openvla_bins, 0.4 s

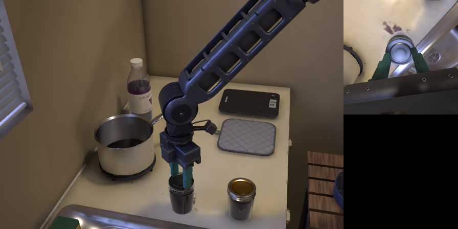R 24 162 999, 4 84 54, 56 43 -71, 46. Camera 789, -4 -84 -54

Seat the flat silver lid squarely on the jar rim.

133 85 101 128 128 128 195
